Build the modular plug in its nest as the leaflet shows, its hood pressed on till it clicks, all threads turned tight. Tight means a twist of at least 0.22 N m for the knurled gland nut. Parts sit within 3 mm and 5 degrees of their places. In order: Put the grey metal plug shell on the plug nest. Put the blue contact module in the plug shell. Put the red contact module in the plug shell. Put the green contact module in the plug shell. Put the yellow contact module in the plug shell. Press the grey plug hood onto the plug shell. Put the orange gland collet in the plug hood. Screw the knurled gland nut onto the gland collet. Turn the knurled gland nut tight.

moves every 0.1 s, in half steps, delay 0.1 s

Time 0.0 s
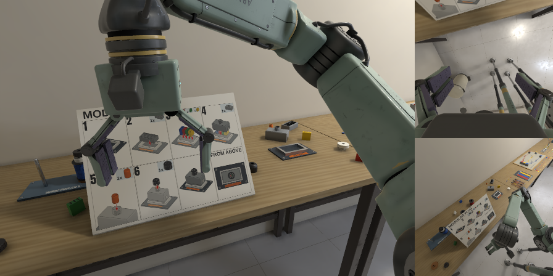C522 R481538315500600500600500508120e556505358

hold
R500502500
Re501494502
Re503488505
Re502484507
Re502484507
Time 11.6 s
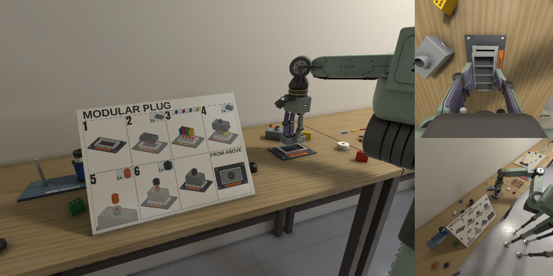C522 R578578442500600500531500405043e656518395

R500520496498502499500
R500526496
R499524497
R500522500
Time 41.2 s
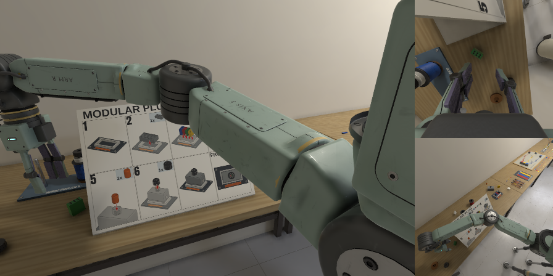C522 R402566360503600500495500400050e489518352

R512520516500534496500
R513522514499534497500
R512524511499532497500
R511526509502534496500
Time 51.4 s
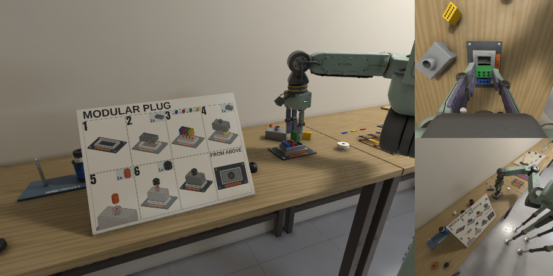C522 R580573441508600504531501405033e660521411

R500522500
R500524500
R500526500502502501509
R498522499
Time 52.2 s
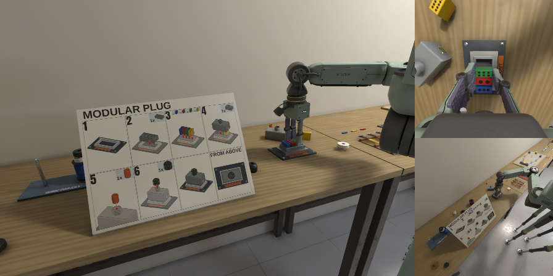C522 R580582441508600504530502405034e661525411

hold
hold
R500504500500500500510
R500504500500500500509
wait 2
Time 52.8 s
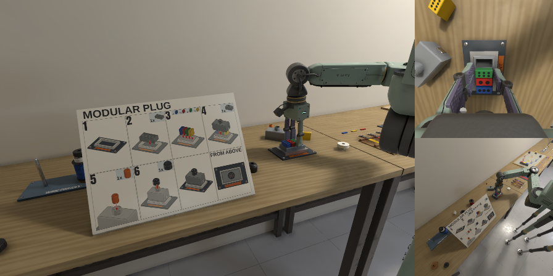C522 R580583441508600504530502405043e661525411

R500490500500498500507
R502472501499496502500
R508460507499490502500
R515460518497480501500
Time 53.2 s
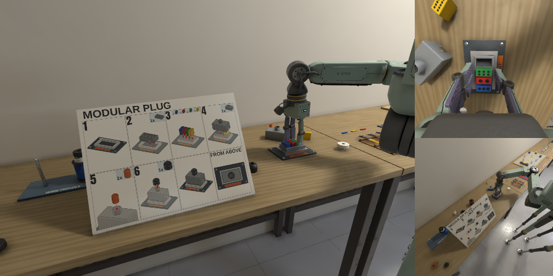C522 R580580441508600504531502405047e661524411

R523468529496470503500
R532480538496466503500
R537488541496466503500e512484482
R538494544497466501500e512478482
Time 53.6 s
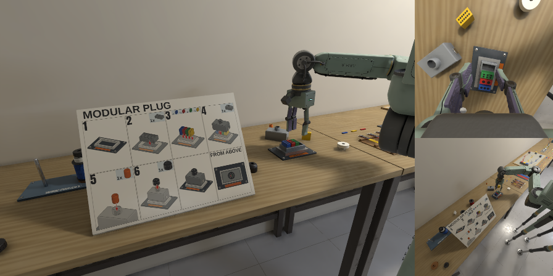C522 R585573447505600503550500413050e663523408

R539496545497466501500
R538500546497466501500
R538504544499466502500
R538504544499466502500
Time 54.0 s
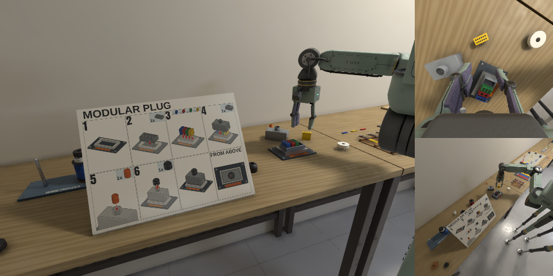C522 R593572457503600501570499429050e665522406

R536506543498466503500
R533512539499468502500
R526516531499474502500
R517518519499480502500
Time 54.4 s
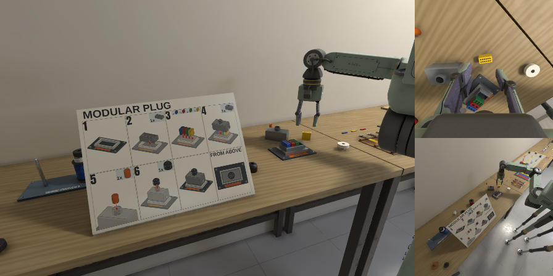C522 R601574466501600500586500449050e667526405

R508516511500486500500
hold
hold
hold
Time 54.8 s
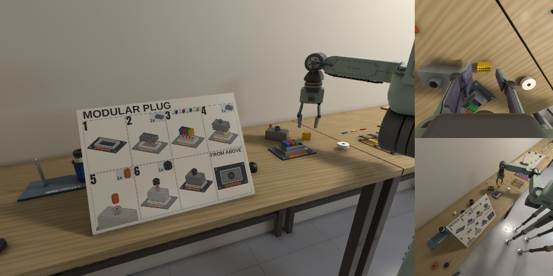C522 R603577469500600500591500458050e667528406

hold
R500516496500498500500
R499530493
R500534496
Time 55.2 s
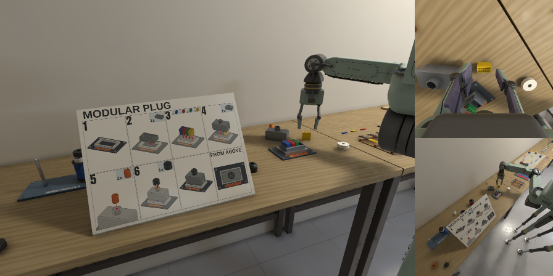C522 R603579468500600500591500459050e667529406

R501530498500498500479
R500520500
R498510499
hold
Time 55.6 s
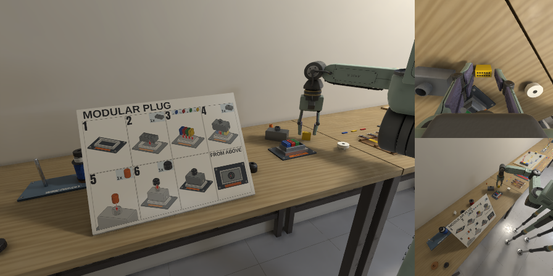C522 R603585468500600500592500460041e668532405

R500500500
hold
hold
R500500500500502500495
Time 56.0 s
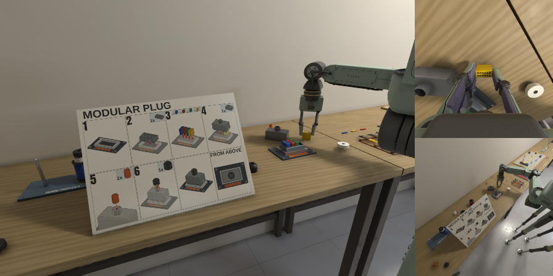C522 R603585468500600500592500460033e668532405

hold
hold
R499476497500508500500
R497448494500522500500
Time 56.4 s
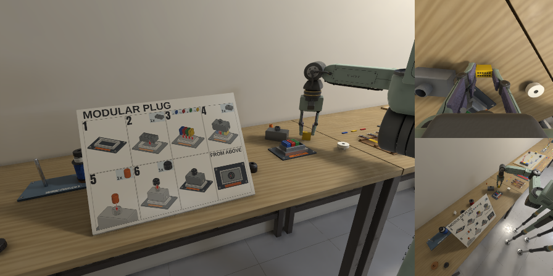C522 R603585468500600500591500458033e668532405

R488426484500538500500
R476418469500550500500
R457434442500558500500
R442462422499560502500
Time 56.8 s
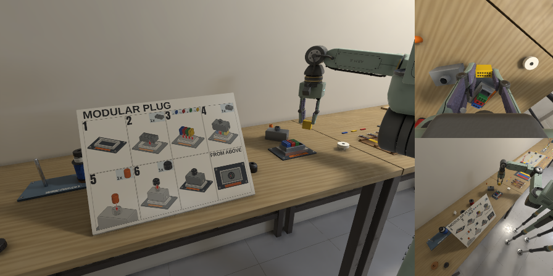C522 R599569463500600501574500433033e667524404

R438490418499558502500
R442510422499554502500
R460526444497542501500
R475534468497530501500
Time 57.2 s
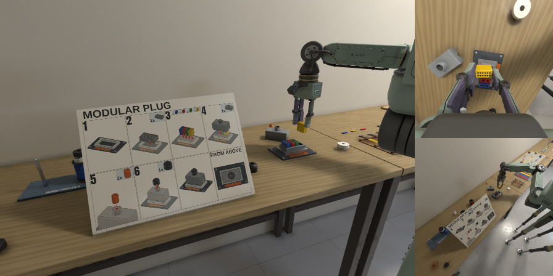C522 R587567446500600501540501408033e666517403

R487524486499516502500
hold
R501500498500502500500
hold
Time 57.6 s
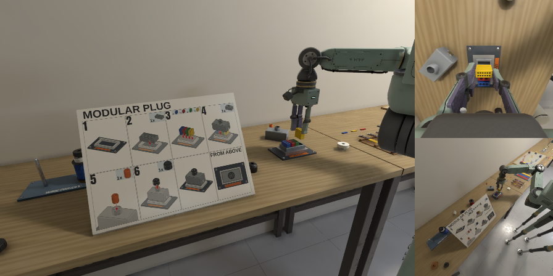C522 R585571443500600500530500405033e666517404

hold
R501502503
R500508504
R499522502
R498532499
